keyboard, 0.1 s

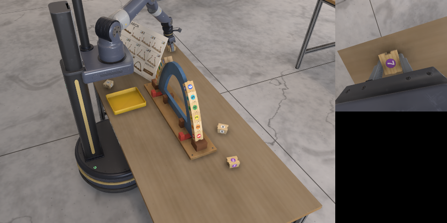R 36 1153 2003, 16 98 7, 41 0 -91, 43. Base. Camera 1170, 0 67 74, 100 -1 0

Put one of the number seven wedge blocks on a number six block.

> r2 x10
